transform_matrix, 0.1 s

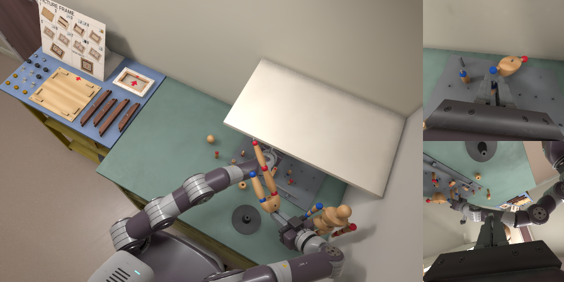R 345 -235 317, 37 73 -58, -85 52 11, 7. L 684 -141 90, 76 -8 -64, -11 -99 -1, 16. Base. Camera 57 -154 1284, 39 21 -90, 49 -87 0
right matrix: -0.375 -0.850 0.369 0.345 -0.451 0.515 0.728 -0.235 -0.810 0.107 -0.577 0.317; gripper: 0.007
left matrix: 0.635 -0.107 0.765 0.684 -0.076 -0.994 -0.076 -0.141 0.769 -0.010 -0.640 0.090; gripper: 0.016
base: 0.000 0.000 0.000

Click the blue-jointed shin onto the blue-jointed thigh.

right matrix: -0.373 -0.851 0.371 0.345 -0.449 0.515 0.730 -0.235 -0.812 0.106 -0.574 0.317; gripper: 0.000
left matrix: 0.634 -0.108 0.766 0.684 -0.075 -0.994 -0.077 -0.141 0.770 -0.009 -0.638 0.099; gripper: 0.000
